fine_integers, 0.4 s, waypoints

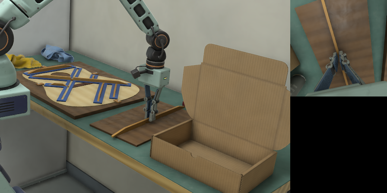R 540 -137 34, 0 0 -100, -22 98 0, 7. Base. Camera -408 -1232 633, 60 72 -34, 78 -62 8
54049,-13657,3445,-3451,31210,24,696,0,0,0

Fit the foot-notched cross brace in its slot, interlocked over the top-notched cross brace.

53971,-12862,7403,-2663,31352,4,0,2,1,0
